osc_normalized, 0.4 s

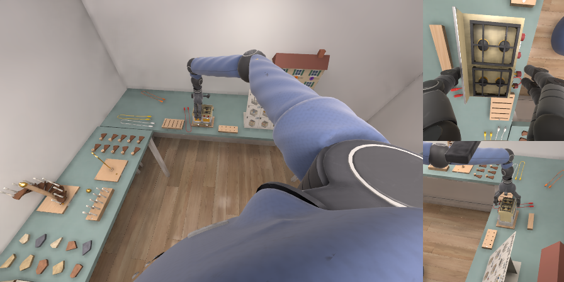R 969 -405 125, 0 0 -100, -83 56 0, 127, tips 0 -75 176, 15 74 178, -15 74 178. Base. Camera 125 -44 933, 53 -29 -80, -49 -87 0

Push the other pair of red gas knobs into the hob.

[0.041, 0.058, 0.001, 0.000, 0.000, 0.000, -0.58, 0.000, 0.031, 0.000, 0.000, -0.026, -0.004, 0.000, -0.026, -0.004, 0.000, 0.000, 0.000]
